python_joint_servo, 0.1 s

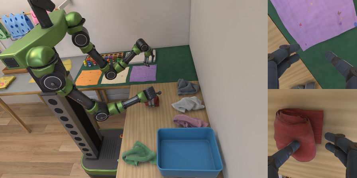R joints -20 17 84 50 -88 105, 522 60 42, -3 19 -98, 17 -97 -19, 50, tips 0 -34 145, 12 33 147, -12 33 147. L joints 22 13 112 -21 -90 -152, 516 435 151, 0 0 -100, 56 83 0, 49, tips 0 34 145, 12 -32 147, -12 -33 147. Torso joints 628. Base. Camera 651 -893 1062, -18 73 -66, 98 9 -17
right.servo_j([-0.356, 0.294, 1.464, 0.868, -1.544, 1.824])
right.gripper.move(0.050)
right.move_thumb(0.000, -0.034, 0.145)
right.move_index(0.012, 0.033, 0.147)
right.move_middle(-0.012, 0.033, 0.147)
left.servo_j([0.377, 0.222, 1.951, -0.367, -1.566, -2.655])
left.gripper.move(0.049)
left.move_thumb(0.000, 0.034, 0.145)
left.move_index(0.012, -0.032, 0.147)
left.move_middle(-0.012, -0.033, 0.147)
torso.move(0.628)
base.move(0.000, 0.000, 0.000)

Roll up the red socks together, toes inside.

right.servo_j([-0.376, 0.306, 1.498, 0.814, -1.575, 1.875])
right.gripper.move(0.058)
right.move_thumb(0.000, -0.040, 0.146)
right.move_index(0.012, 0.038, 0.147)
right.move_middle(-0.012, 0.037, 0.147)
left.gripper.move(0.050)
left.move_index(0.012, -0.033, 0.147)
left.move_middle(-0.012, -0.032, 0.147)
base.move(0.000, 0.000, 0.001)
